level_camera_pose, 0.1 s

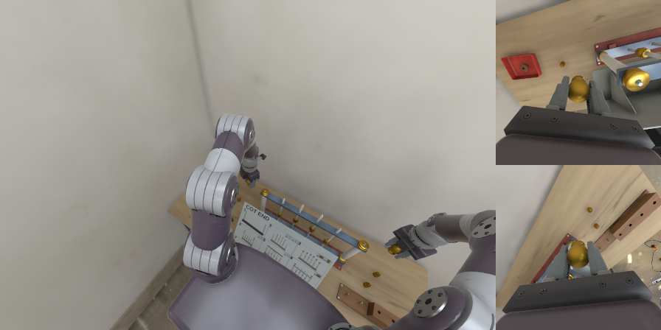R 558 703 184, 0 100 0, 26 0 -97, 35. L 9 727 510, 1 100 1, 54 0 -84, 35. Base. Camera 973, 0 76 65, 100 0 0
R639676296500600500526500403035 L502682377501600501554500416035 B500500500

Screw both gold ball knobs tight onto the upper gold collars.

R635665297500600500536500407025 L504670376500600501566500425001
